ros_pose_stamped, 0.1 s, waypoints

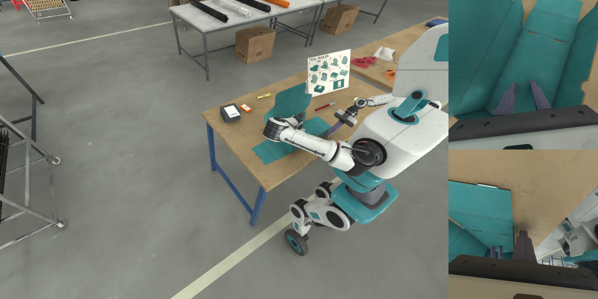R 328 -187 804, 1 71 -70, -100 2 0, 0. L 449 44 799, 21 -39 -90, -88 -47 0, 38. Base. Camera -32 857 1721, 53 -33 -78, -53 -84 -1
right_pose: {position: {x: 0.3279, y: -0.1866, z: 0.8043}, orientation: {x: -0.647, y: 0.659, z: 0.271, w: 0.273}}
right_gripper: {position: 0.0000}
left_pose: {position: {x: 0.4493, y: 0.0441, z: 0.7986}, orientation: {x: 0.836, y: -0.500, z: 0.192, w: 0.115}}
left_gripper: {position: 0.0378}
base: {forward: 0.0000, left: 0.0000, turn_left: 0.000}

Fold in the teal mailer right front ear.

right_pose: {position: {x: 0.3680, y: -0.1851, z: 0.8033}, orientation: {x: -0.655, y: 0.669, z: 0.251, w: 0.248}}
left_pose: {position: {x: 0.4490, y: 0.0460, z: 0.7828}, orientation: {x: 0.840, y: -0.496, z: 0.187, w: 0.113}}
left_gripper: {position: 0.0380}
base: {forward: 0.0003, left: 0.0000, turn_left: 0.001}
